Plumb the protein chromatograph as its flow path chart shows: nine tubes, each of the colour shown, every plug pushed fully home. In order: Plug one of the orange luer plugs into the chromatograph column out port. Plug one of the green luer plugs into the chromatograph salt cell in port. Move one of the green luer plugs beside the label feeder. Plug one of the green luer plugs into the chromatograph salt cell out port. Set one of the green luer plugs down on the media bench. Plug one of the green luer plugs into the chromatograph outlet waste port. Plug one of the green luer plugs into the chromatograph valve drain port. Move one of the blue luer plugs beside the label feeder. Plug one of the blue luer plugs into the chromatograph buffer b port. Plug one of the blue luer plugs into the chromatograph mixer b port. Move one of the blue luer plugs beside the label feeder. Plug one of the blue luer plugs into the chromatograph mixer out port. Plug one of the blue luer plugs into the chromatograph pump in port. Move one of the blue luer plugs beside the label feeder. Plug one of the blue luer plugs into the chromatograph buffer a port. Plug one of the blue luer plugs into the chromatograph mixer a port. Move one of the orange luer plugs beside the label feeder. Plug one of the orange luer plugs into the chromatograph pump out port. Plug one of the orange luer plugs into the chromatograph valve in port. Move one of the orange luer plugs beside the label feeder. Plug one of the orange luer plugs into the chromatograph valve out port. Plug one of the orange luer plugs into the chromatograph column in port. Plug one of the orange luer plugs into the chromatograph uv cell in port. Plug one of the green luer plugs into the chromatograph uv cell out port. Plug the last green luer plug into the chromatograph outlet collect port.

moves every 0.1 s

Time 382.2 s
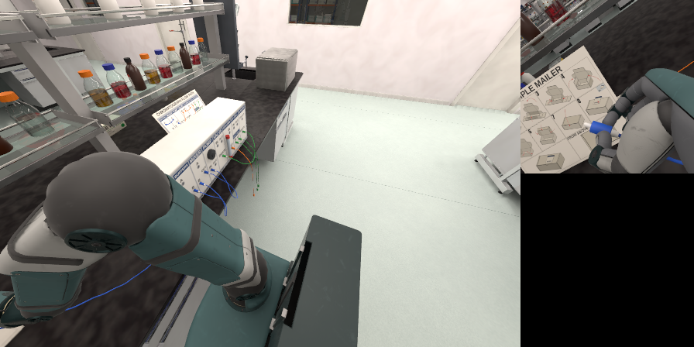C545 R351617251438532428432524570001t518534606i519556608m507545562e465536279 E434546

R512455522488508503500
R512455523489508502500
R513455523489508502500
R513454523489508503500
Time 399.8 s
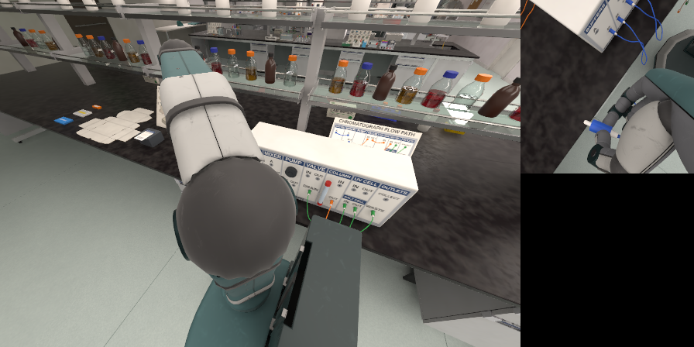C545 R447570386436549560555583491001t519534606i519556608m507545563e497532272 E434546

R547522509492515498500
R535536503494511499500
R523547498497506499500
R517553496498504499500
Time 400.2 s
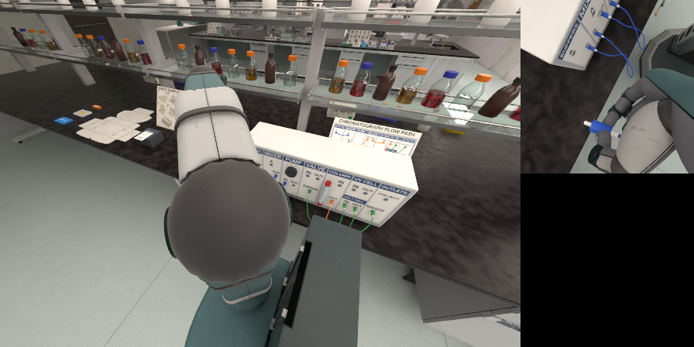C545 R459587386445554564554581478001t518534606i519556608m507545563e496532272 E434546

R514553497499503499500
R515553498501503500500
R517553498503504501500
R520552499507505501500
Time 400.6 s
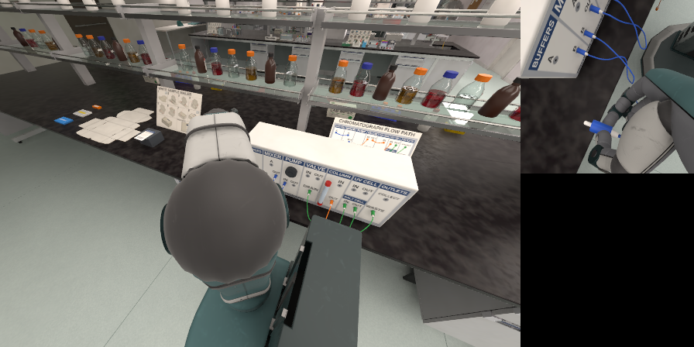C545 R465610385448552568553582478001t518534606i519556608m507545563e495532272 E434546

R523551501509506502500
R526550505509507502500
R527547510508508501500
R525541517503507500500
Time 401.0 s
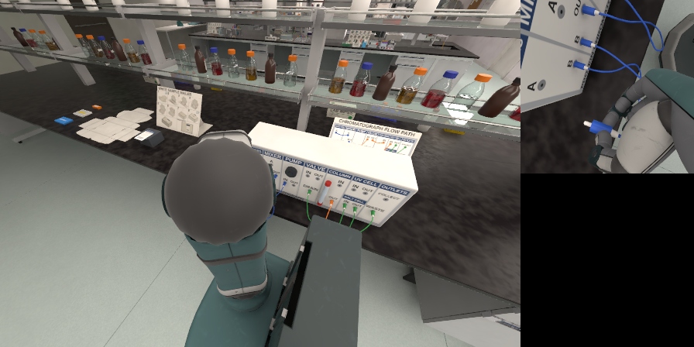C545 R475630389454542578549586483001t518535606i519556608m507545563e493531279 E434546

R522535522497506499500
R517526522494505499500
R512517517494503499500
R507508509497502500500
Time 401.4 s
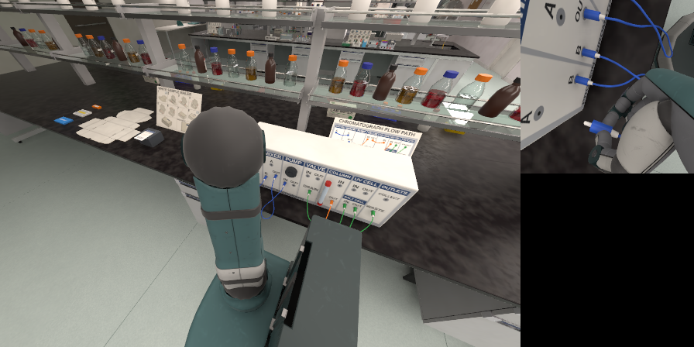C545 R481640397459548577548584474001t518534606i519556608m507545563e491532295 E434546

R503502503499501500500t501513493i503486491
Rt500509495i502489494m500500499
Rt500507496i502491495
hold
